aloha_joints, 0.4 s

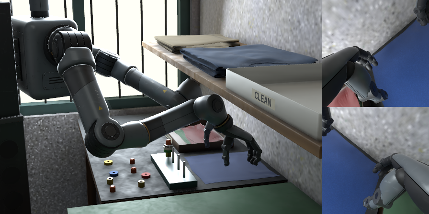R joints -4 39 -2 106 20 -64 30, 534 -435 58, 2 -1 -100, 96 -29 2, 66, tips 17 5 124, 27 88 125, 6 88 124, -16 89 121. L joints 70 -10 -83 47 34 -53 69, 590 -253 55, 1 0 -100, -94 35 -1, 66, tips 17 -6 124, 27 -88 125, 6 -88 125, -16 -89 121. Torso joints 633. Base. Camera -443 -1588 633, 49 83 -26, 86 -51 -1
[1.214, -0.167, -1.455, 0.823, 0.596, -0.929, 1.210, 0.69, 0.017, -0.006, 0.124, 0.027, -0.088, 0.125, 0.006, -0.088, 0.125, -0.016, -0.089, 0.121, -0.073, 0.677, -0.032, 1.855, 0.357, -1.114, 0.527, 0.69, 0.017, 0.005, 0.124, 0.027, 0.088, 0.125, 0.006, 0.088, 0.124, -0.016, 0.089, 0.121, 0.633, 0.000, 0.000, 0.000]

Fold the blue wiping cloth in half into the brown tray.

[1.225, -0.177, -1.509, 0.797, 0.628, -0.895, 1.236, 0.69, 0.017, -0.006, 0.124, 0.027, -0.088, 0.125, 0.006, -0.089, 0.125, -0.017, -0.089, 0.121, -0.077, 0.668, -0.043, 1.836, 0.344, -1.090, 0.528, 0.69, 0.017, 0.005, 0.124, 0.027, 0.088, 0.125, 0.006, 0.088, 0.124, -0.017, 0.089, 0.121, 0.634, 0.000, 0.000, 0.000]
